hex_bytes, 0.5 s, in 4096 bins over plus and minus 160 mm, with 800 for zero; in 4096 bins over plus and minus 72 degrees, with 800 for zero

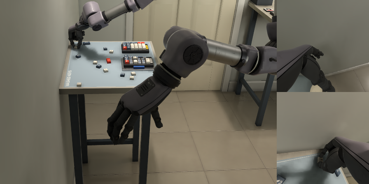R -286 684 1592, 0 100 0, -78 0 63, 3, tips 14 34 124, 22 59 125, 5 43 71, -11 40 63, -27 38 57. L 12 486 650, 0 100 0, 94 0 35, 96, tips 15 12 123, 26 -105 124, 5 -106 125, -16 -106 122, -40 -102 103. Base. Camera 700, 2 51 86, 100 -4 0

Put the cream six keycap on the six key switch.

75A5215F77FB8065D1FFF80780E8048008008008008027BD7FF8077C07FF8077D8800800800800800800000800800800800800800800800800800800800800800800800800800
